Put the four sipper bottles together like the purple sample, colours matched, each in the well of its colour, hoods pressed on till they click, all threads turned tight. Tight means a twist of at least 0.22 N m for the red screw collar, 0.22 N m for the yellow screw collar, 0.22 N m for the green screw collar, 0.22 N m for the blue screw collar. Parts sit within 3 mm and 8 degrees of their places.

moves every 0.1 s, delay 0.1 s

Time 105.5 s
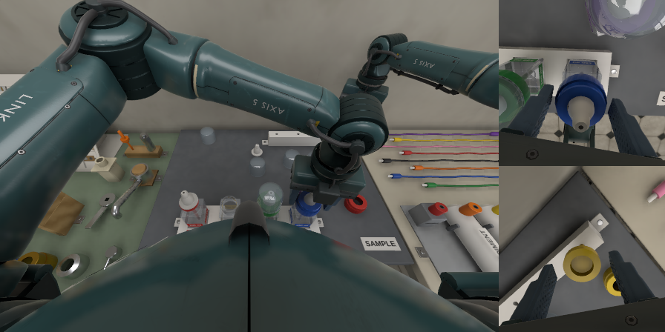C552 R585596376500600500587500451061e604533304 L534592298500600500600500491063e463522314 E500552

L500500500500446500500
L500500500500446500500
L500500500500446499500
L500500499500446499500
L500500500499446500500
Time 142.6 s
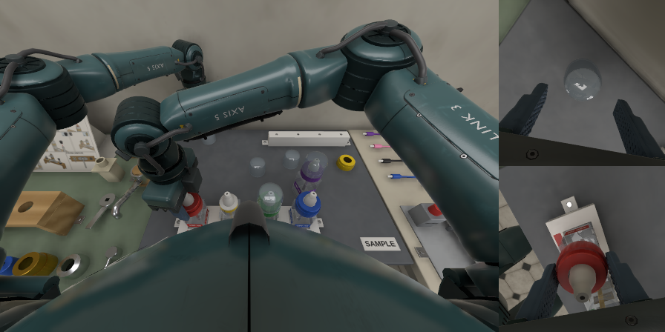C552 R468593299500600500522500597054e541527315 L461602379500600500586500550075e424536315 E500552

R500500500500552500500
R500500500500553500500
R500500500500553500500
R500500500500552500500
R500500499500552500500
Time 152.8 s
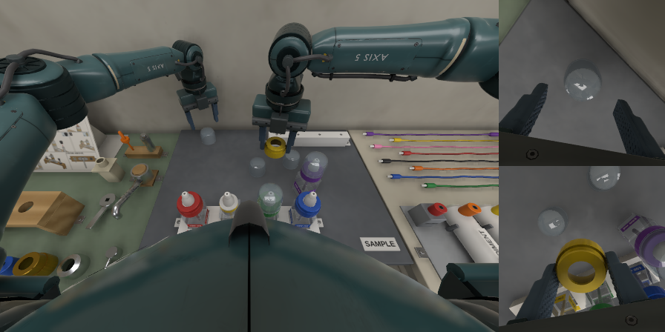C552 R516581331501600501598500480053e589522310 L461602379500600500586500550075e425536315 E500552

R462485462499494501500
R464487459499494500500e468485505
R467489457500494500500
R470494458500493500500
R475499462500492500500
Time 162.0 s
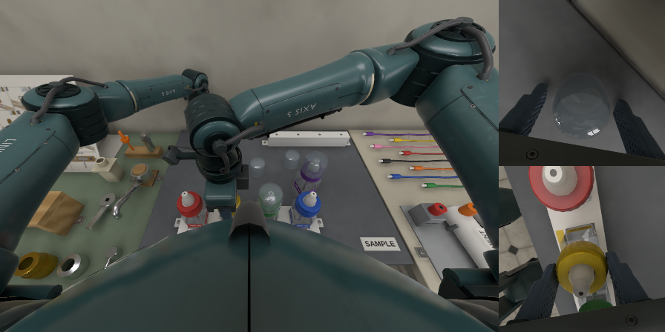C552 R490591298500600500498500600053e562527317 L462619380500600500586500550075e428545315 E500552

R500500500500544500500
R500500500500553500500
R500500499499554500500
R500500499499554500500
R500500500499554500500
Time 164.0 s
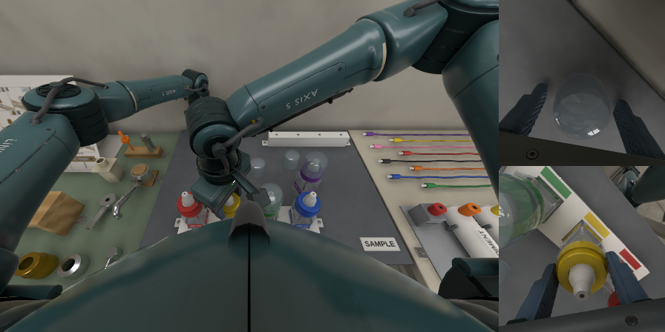C552 R490592299500600501439501421053e559513315 L462620380500600500586500550075e428545315 E500552

R499500499500554500500e497488496
R500500499500555501500
R500501499500555501500
R500501500499554500500
R500501500499554500500
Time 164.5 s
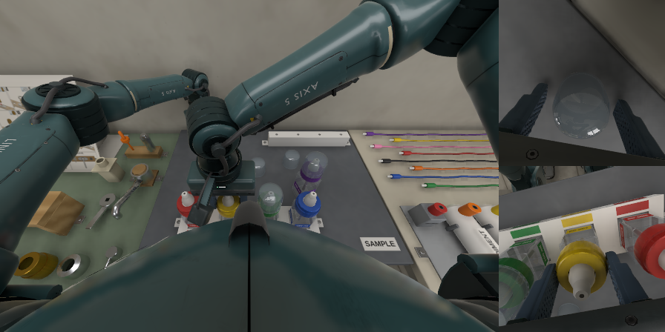C552 R490592299500600501400500509053e558508313 L462619380500600500586500550075e428545315 E500552

R500501500500554500500e494485493
R500501499500551500500
R500501499500536500500
R500501499500518500510
R500501500499507500500
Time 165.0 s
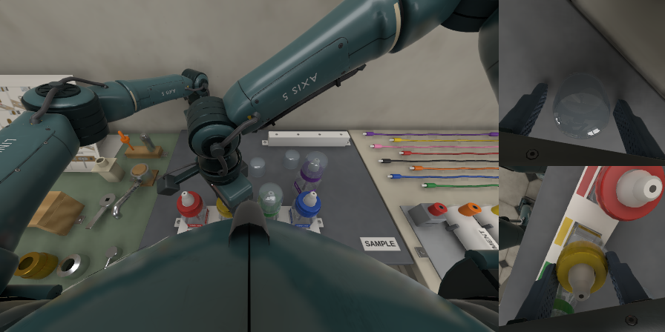C552 R490592299500600501439499579053e555501309 L462619380500600500586500550075e428545315 E500552

hold
hold
R500499500500496500500
R500499500500478500500
R500500500500457500500
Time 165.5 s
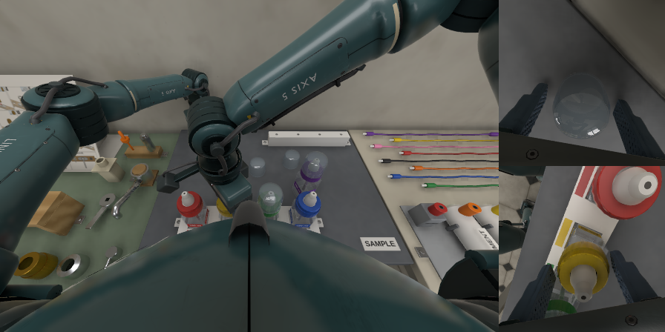C552 R490592299500600500437500578063e555501310 L462619380500600500586500550075e428545315 E500552

R500500500500448500500
R500500500500446500500
R500500500500445500500
R500500500500446500500
R500500501500446501500
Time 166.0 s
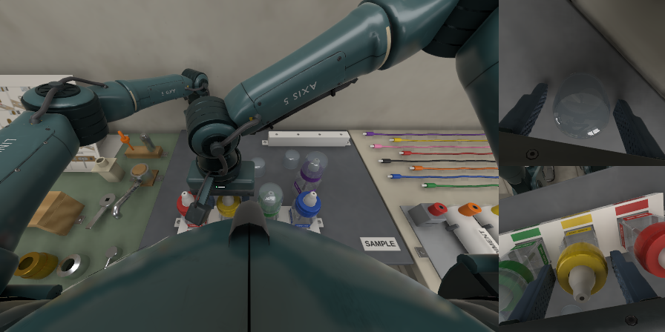C552 R490592298500600500400500492063e558508313 L462619380500600500586500550075e428545315 E500552

R500500500500446501500
R500500500500446500500e501506502
R500500500500446500500
R500500500500445500500
R500500500500445500500
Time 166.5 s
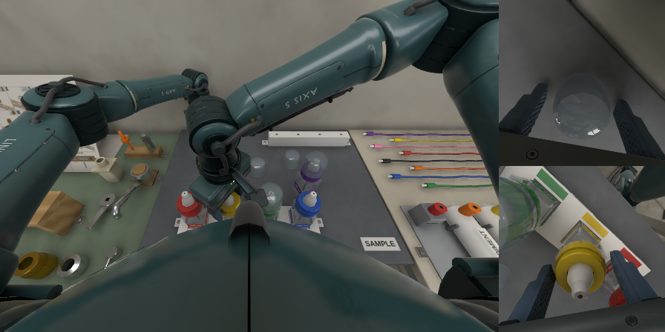C552 R490592299500600500452500412063e559513314 L462619380500600500586500550075e428545315 E500552

R500500500500446500500
R500500500500446501500
R500500500500446500500
R500500500500446500500e500505501
R500501500500446500500
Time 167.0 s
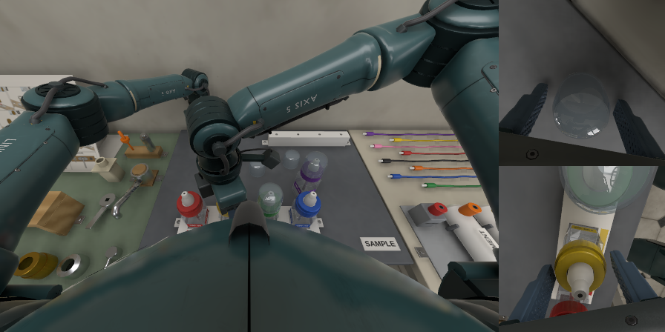C552 R490592298500600500549500413063e561518316 L462619380500600500586500550075e428545315 E500552

R500500500500445500500
R500500500500446500500
R499500500500446500500
R500500500500446500500
R500500500500446500500e502504501
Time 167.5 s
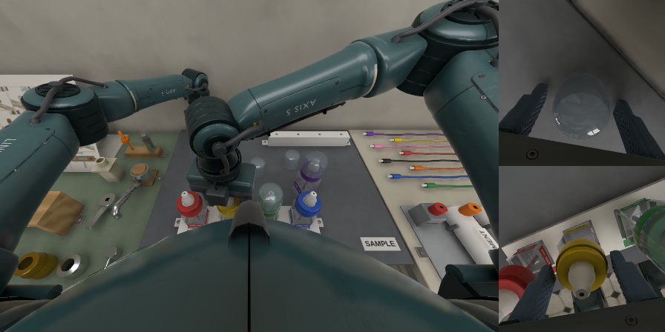C552 R490592299500600501600500494063e561522317 L462619380500600500586500550075e428545315 E500552

R500500500500446500500
R500500500500445500500
R500500500500445500500
R500500500500446500500e499501500
R500500500500446500500
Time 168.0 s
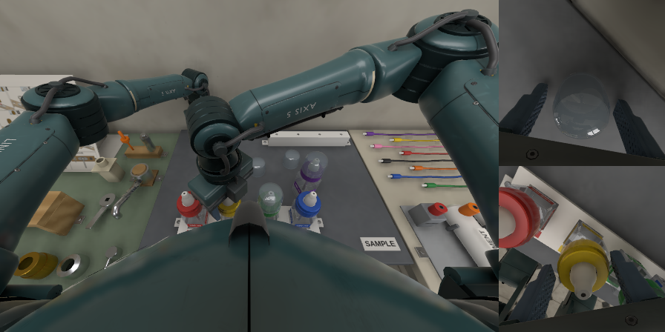C552 R490592298500600500558500581063e562525317 L462619380500600500586500550075e428545315 E500552

R500500500500449500500
R500500500500464500500
R500500500500481500500
R500500500500493500500
hold
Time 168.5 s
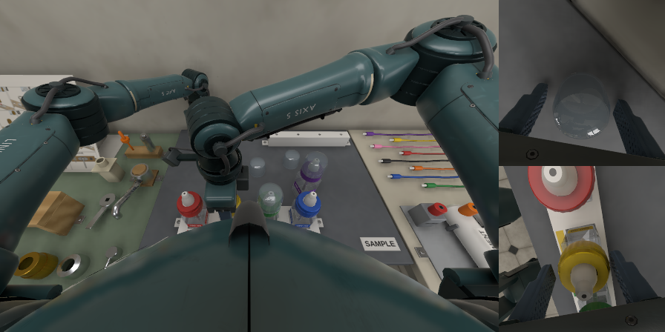C552 R490592298500600500497500600063e562526317 L462619380500600500586500550075e428545315 E500552

hold
R500500500500500500481
hold
hold
hold
hold
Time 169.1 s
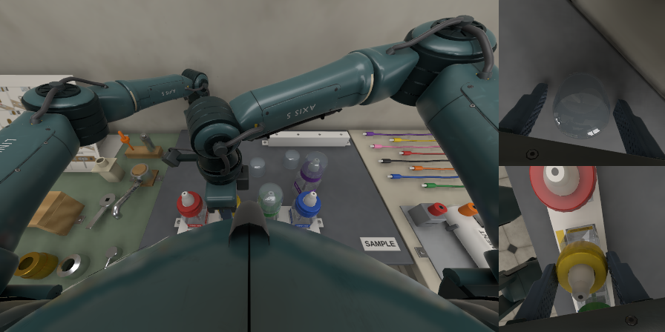C552 R490592298500600500496500600054e562526317 L462619380500600500586500550075e428545315 E500552

hold
R500500500500522500500
R500500500500544499500
R500500500500552499500
R500500500500553500500
R501500500500553500500e500493499
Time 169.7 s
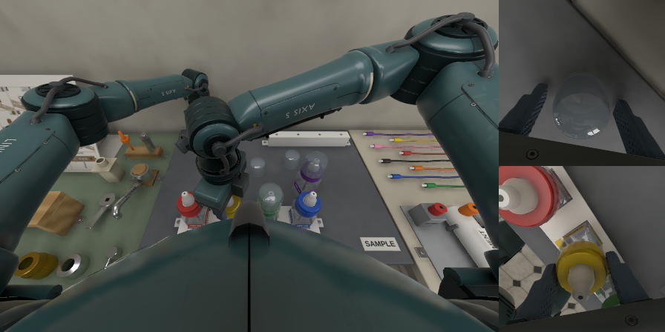C552 R490592299500600500545500589054e562526317 L462619380500600500586500550075e428545315 E500552

R501500499500553500500
R501500499499553500500
R500500500499553499500
R500500500499554499500
R500500500500553499500e499492499
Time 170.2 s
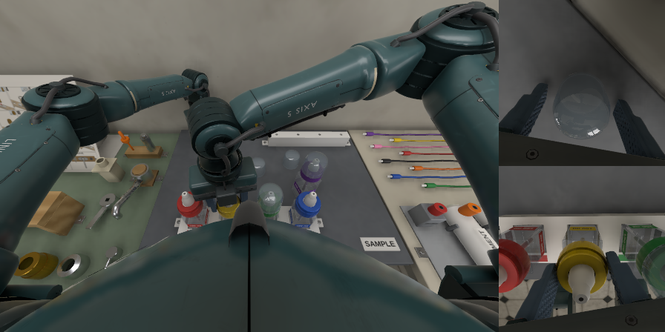C552 R490593299500600500599500512054e562523317 L462619380500600500586500550075e428545315 E500552

R501500499500553500500
R501501499500553500500
R500501499500553499500
R500500499499550499500
R501500499499536499500e497493498
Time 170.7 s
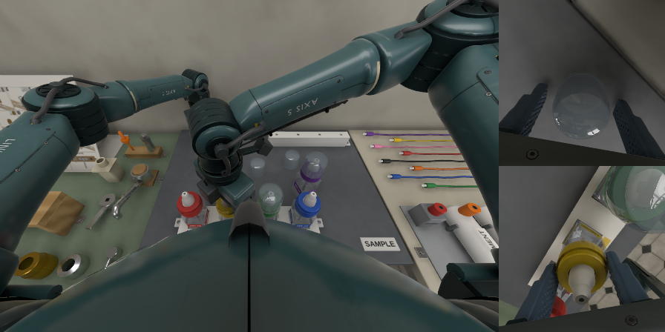C552 R490593299499600501565501424054e561520316 L462619380500600500586500550075e428545315 E500552

R501500499499519500500
R500500499499510500500
R500500498499508499500
R500500498498507499500
R500500498498507500500
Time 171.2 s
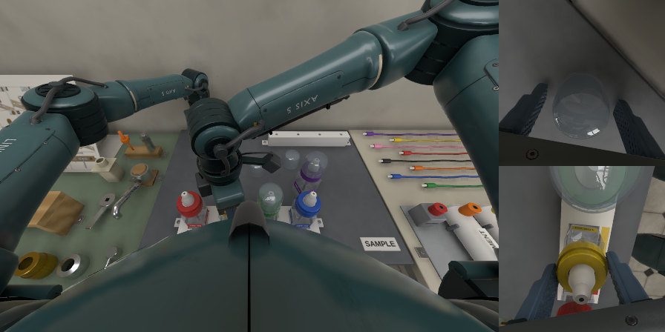C552 R490593299500600502531502405054e560517316 L462619379500600500586500550075e428545315 E500552

R500500500500500500500
hold
hold
hold
hold
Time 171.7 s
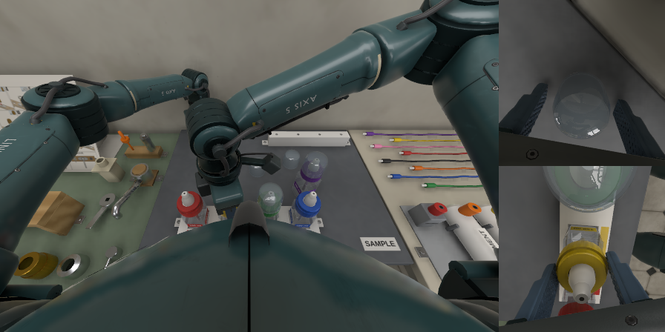C552 R490593299500600501529501404054e560517316 L462619380500600500586500550075e428545315 E500552

R500500500500500500512 L500500500500500500472
hold
hold
hold
hold
hold
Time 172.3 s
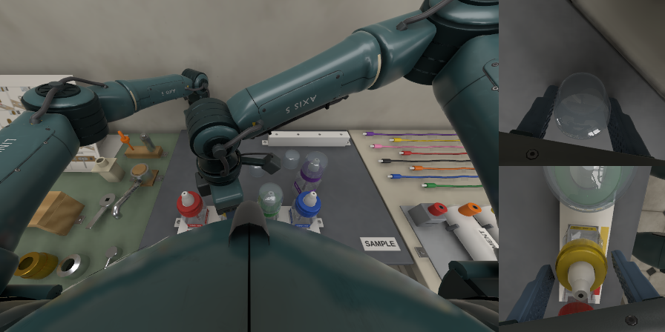C552 R490593299500600501529501404066e560517316 L462619380500600500586500550052e428545315 E500552

hold
R500493500 L500493499500501500500
R500483500 L499483497500503500500
R502470503500497500500 L496472488500505500500
R506460507500494500509 L494467474500508500500
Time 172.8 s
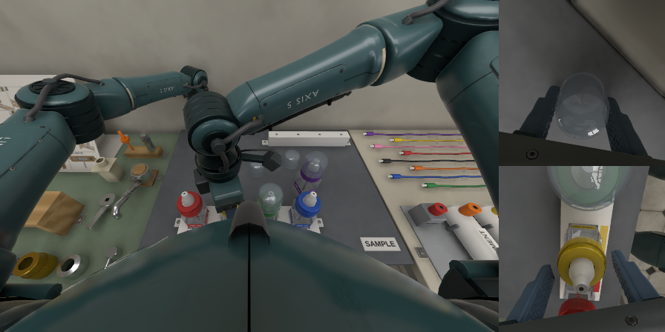C552 R490589299500600501529501404066e561516315 L461616379500600500587500549050e426543315 E500552

R514460516500492500500 L492465463500509500500
R523467525500491500500 L491467457500508500500
R530477534500491500500 L492470454500507500500
R534485538500491499500 L494471452499507500500
R536493540499492499500 L497472451499507500500
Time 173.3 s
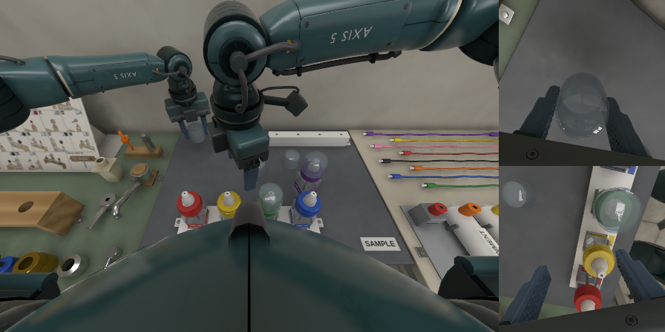C552 R499571309499600502543502410075e575511312 L458599360500600501593499536050e406532307 E500552

R536498541499493500500 L499473451499506500500
R536504541500493500500e527509492 L501475450499506501500e479484482
R535509540501492500500 L503476449499506501500e483485483
R534515539501492500500 L506477448499506500500e487487485
R533521538500493499500 L509478449499507500500
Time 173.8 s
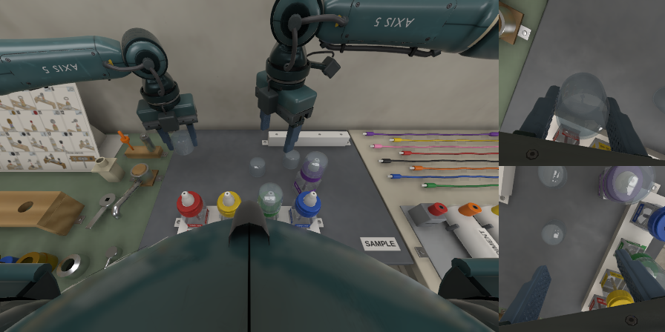C552 R518571331499600501555501417075e591516308 L458584333500600501597500524050e393524296 E500552

R531528535500493499500 L511480449499507500500
R528534531500492500500 L514482448499507500500
R522541525500492500500 L516487451499508500500
R516545519501493500500 L517493456499509500500e508488504
R510541512501494500500 L513502468499509500500
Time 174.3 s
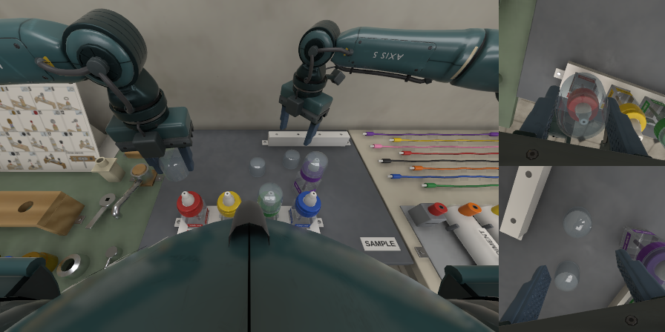C552 R534587349500600500566500425075e597526308 L464574306500600501599500511050e391518293 E500552

R504531506500496500500 L508511482499508500500
R501518502500498500500 L504511493
R500507500
hold
hold
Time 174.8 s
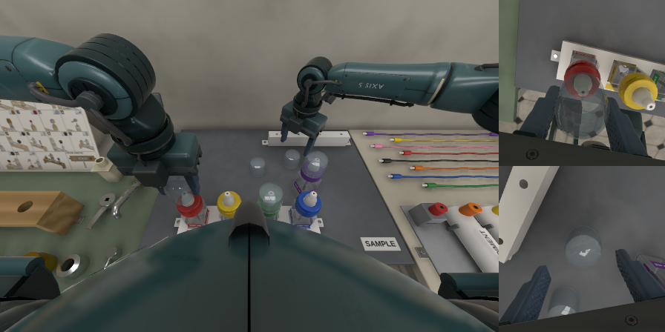C552 R537601352500600500571500430075e597533308 L468577297500600500600500501050e393517295 E500552

R499507500 L500508501
R500517499 L500515501
R500530499e497511503 L500516500500501500500
R500536500 L500514500
R500532500 L500513500
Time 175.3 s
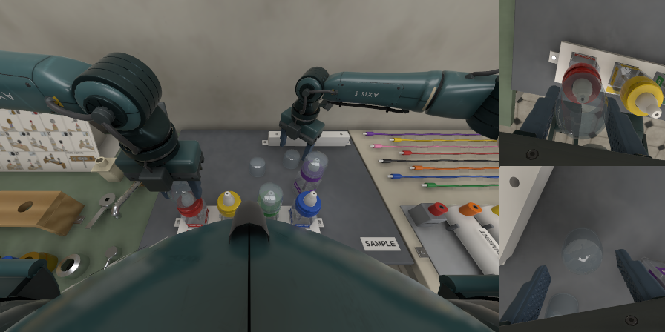C552 R537608352500600500571500430075e596536309 L468582297500600500600500501050e394520296 E500552

R500522500 L500512500
R500511500 L500509500
L500507500
L500505500
hold
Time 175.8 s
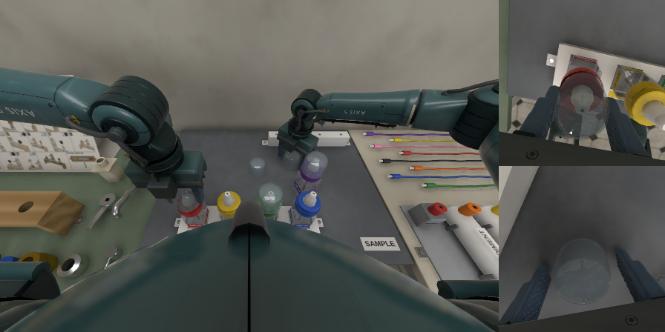C551 R537618352500600500571500430075e595541309 L468587297500600500600500500050e394523297 E500552

hold
L500501500
L499498500
hold
L499498500
L499500500
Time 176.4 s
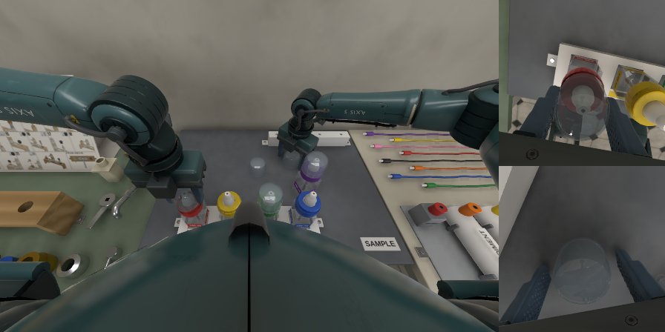C552 R537618352500600500571500430075e595541309 L468586297500600500600500500050e394523297 E500552

L500502500
L500504500
L500504500
hold
hold
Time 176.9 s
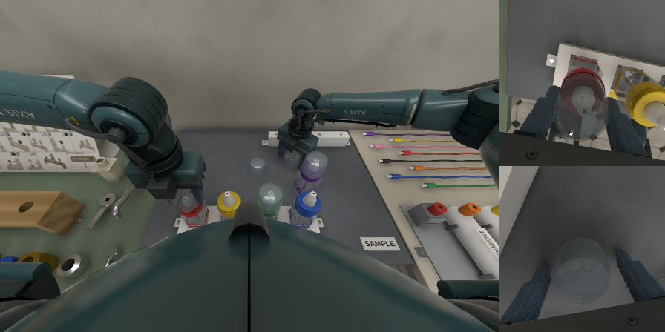C551 R537618352500600500571500430075e595541309 L468587297501600500600499500050e393523297 E500552

L500501500
L500498500
hold
hold
L501500500
L501501500
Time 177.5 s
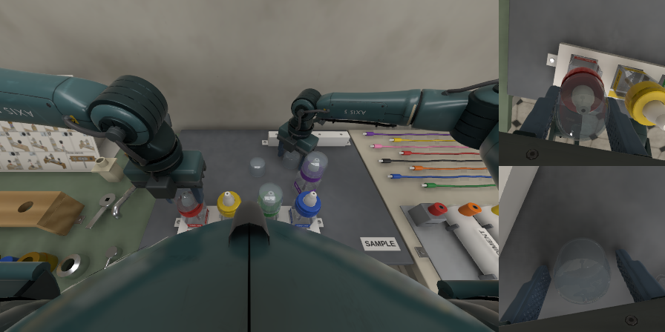C552 R537618352500600500571500430075e595541309 L468586297500600500600500500050e393523297 E500552

L500503500
L500504500
L500503500
hold
hold
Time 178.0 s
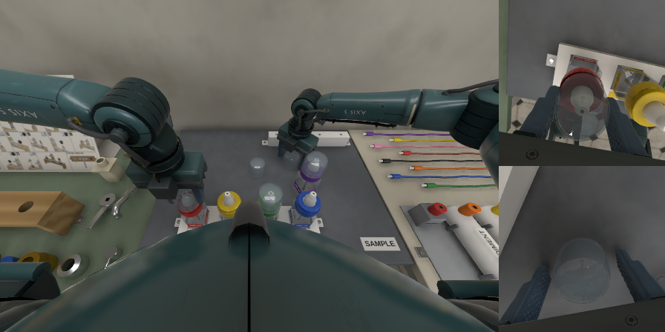C551 R537618352500600500571500430075e595541309 L468587297500600500600500500050e394523297 E500552

L500501500
L500498500
L499498500
hold
L499500500
L500501500
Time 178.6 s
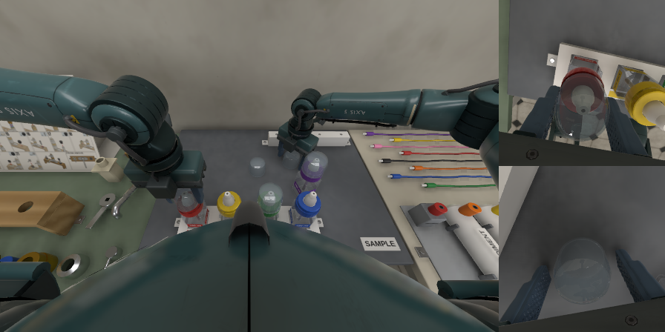C552 R537618352500600500571500430075e595541309 L468586297500600500600500500050e394523297 E500552

L500503500
L500504500
hold
hold
L499501500500500501503
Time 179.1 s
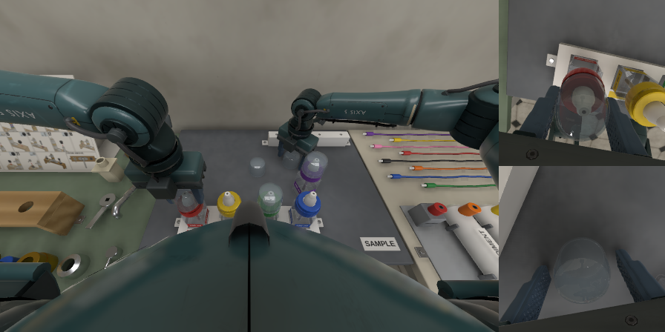C552 R537618352500600500571500430075e595541309 L468587297501600500600499500050e393524297 E500552

L500499500e502495501
hold
hold
L500501500
L500503500
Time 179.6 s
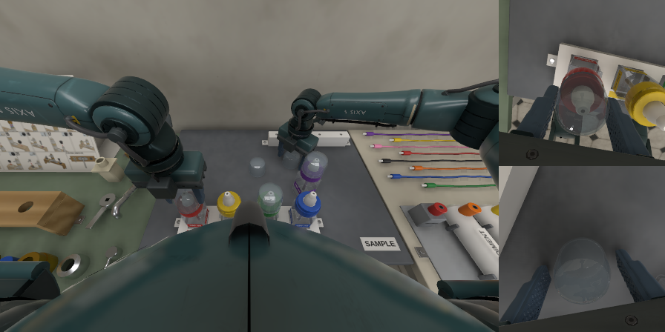C552 R537618352500600500571500430075e595541309 L468587297500600500600500500053e394522297 E500552

L500504500
L500503500500500500497
L500502500500500500508
hold
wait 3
L500501500500500500513
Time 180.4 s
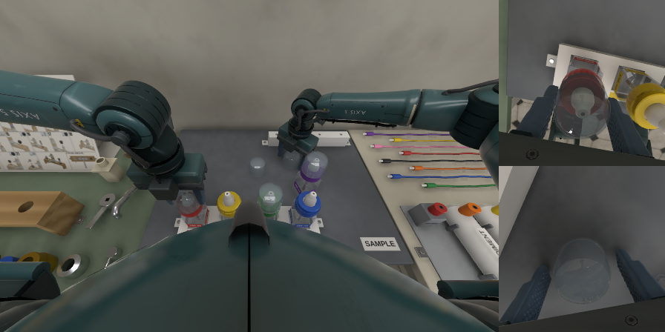C552 R537618352500600500571500430075e595541309 L468588297500600500600500500053e394523297 E500552

hold
hold
hold
L500505500
L500514500
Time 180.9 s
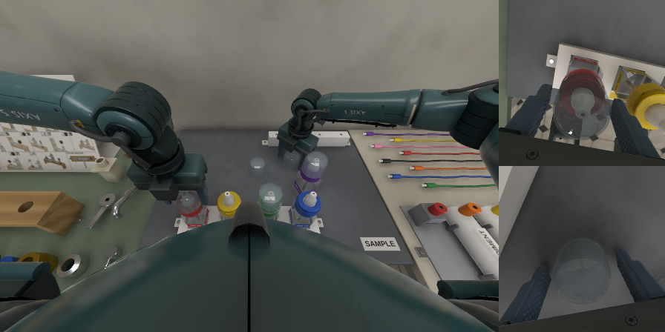C552 R537618352500600500571500430075e595541309 L468588297500600500600500500066e394523297 E500552

L500521500
L500524500
L500520500
L500514500
L500511500
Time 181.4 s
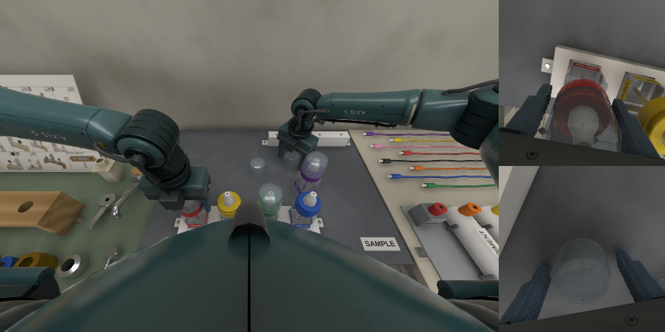C552 R537618352500600500571500430075e595541309 L468598297500600500600500500066e395529299 E500552

L500511500
L500512500
hold
hold
L499512500
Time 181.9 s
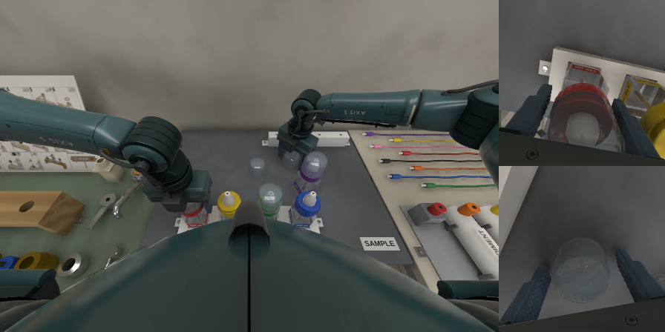C551 R537618352500600500571500430075e595541310 L468600298500600501600500500066e395530299 E500552

hold
R500500501500500500472
hold
hold
hold
hold
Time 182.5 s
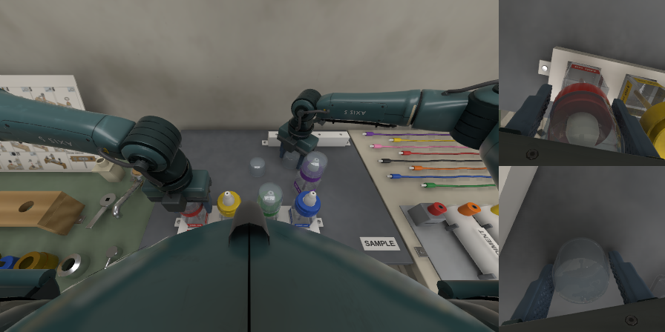C551 R537618352500600500571501430055e595541310 L468600298500600501600500500066e394530299 E500552

hold
R499495501 L499506500
R499486501 L499496500
R501471500 L499479500e499485497
R503457498 L500457499e496472493
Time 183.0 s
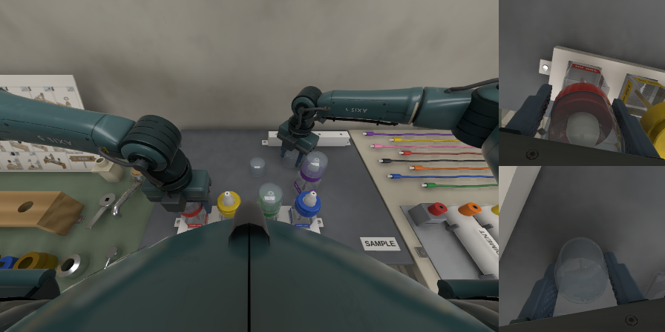C552 R537616352500600500571501430050e596540309 L468599297500600500600500500066e395530299 E500552

R506449494 L500446499
R510447491 L500447499500499500500
R515450486 L502458506500494500508
R518453481 L505474517500488500500
R521457476e522479479 L511491529500484500500
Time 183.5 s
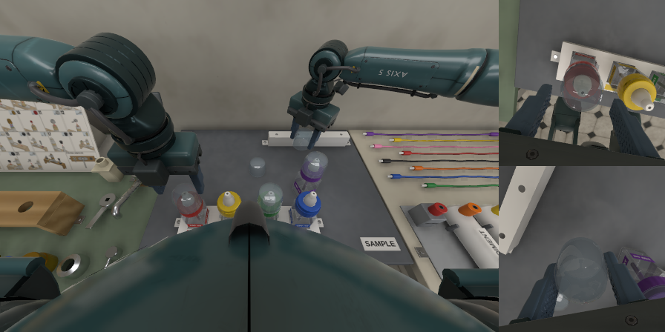C552 R541590348499600501571501430050e603528304 L468575298500600501600500504068e394517295 E500552

R522461471 L517504540500483500500e518497515
R521466464 L522513545500484500500
R517471458 L527519545500485499500
R508479453499500499500 L530523542500486499500
R497487450 L533525539500487500500
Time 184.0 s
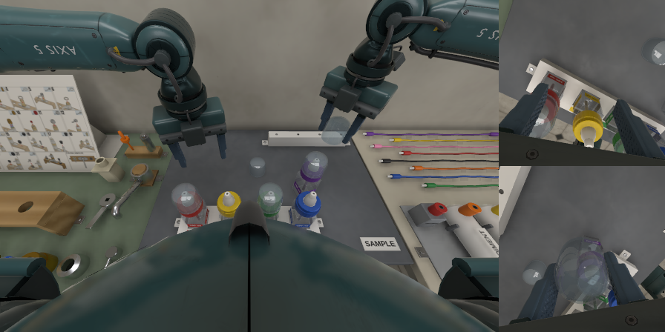C552 R552569331499600501571501430050e616520291 L478577318500600500595500532074e405517304 E500552

R485496450 L536527535501488500500
R474504453e494491504 L539528532501487499500
R467511459e485489514 L540530528501486499500
R464517466 L540531524501485499500
R470522475 L535529518501485500500
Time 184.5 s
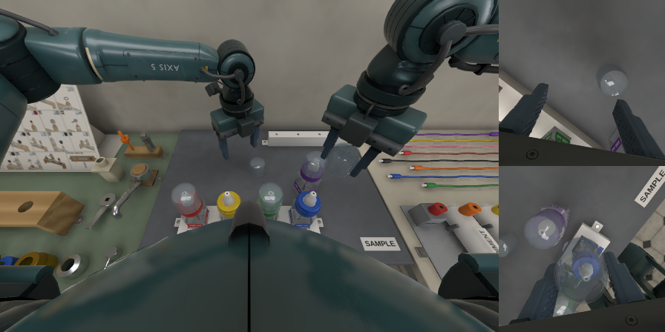C552 R543568306500600501571500430050e616516289 L497591337500600500584500555074e427524315 E500552

R481523486 L524524511501486500500
R491517494 L512516505500489499500
L505507501
hold
L500500500
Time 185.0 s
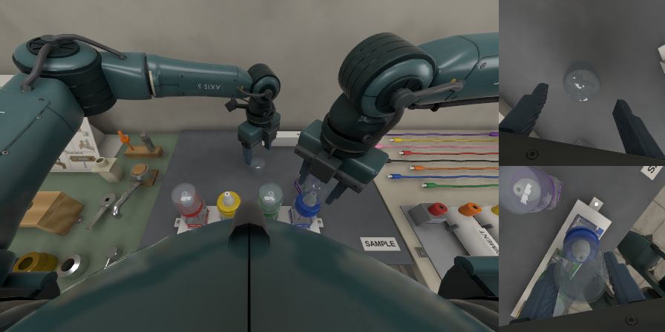C552 R534576299500600500571500430050e609516296 L507602342500600500570500571074e439531317 E500552

hold
R500505500 L500504500
R500512500 L501512500
R500516500 L501523500
R500516500 L500534500
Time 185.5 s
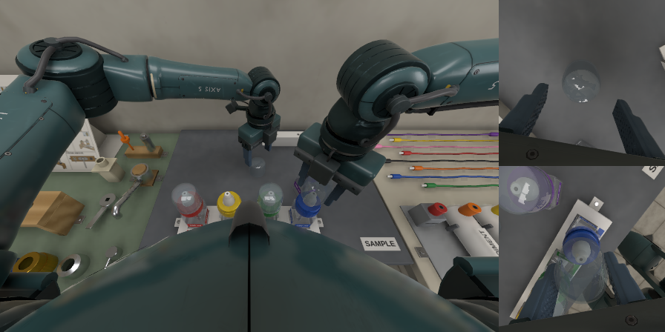C552 R534579299500600500571500430050e609518297 L508604342500600500570500571074e439532317 E500552

R500514500500500500510 L500536500e505516500
R499510500 L500528500
R499507500 L500517501
R500505500 L500507500
R501504500
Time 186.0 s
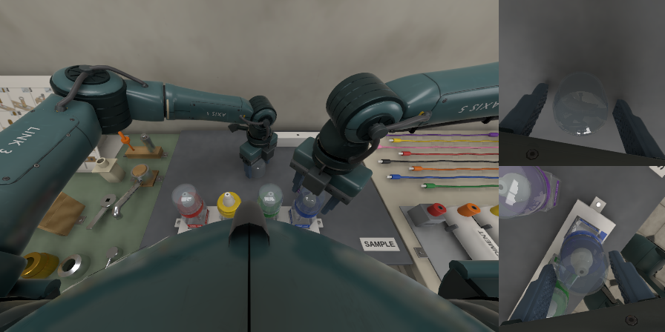C552 R534586299500600500571500430061e608522299 L508619342500600500570500571074e441540317 E500552

R500505500501500500491
R500504500 L500500500
hold
hold
hold
hold
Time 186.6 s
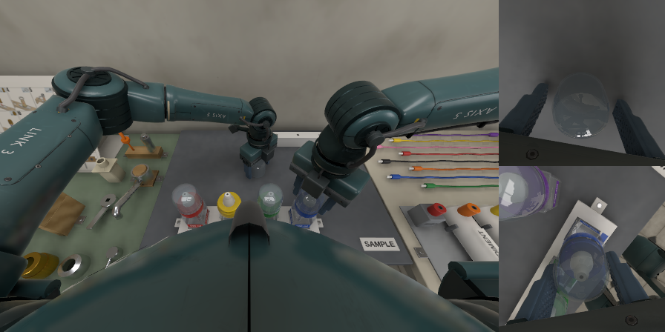C552 R534587299500600501571500430054e608522299 L508620342500600500570500571074e441540317 E500552

R500501500500500500513
hold
hold
hold
R500506500500500500511
R500515500
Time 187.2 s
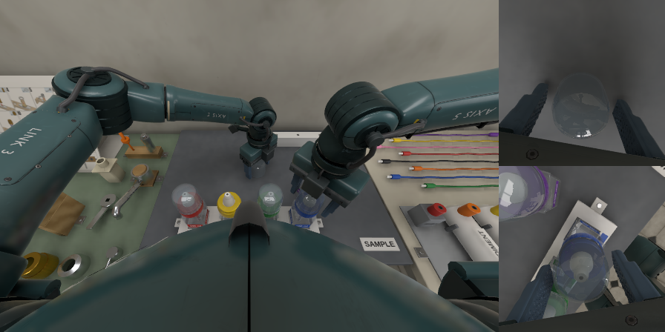C552 R534588299500600501571500430067e608523299 L508620342500600500570500571074e441540317 E500552

R500522500
R500524500e496511504
R500520500e497508503
R500514500e498506502
R500511500
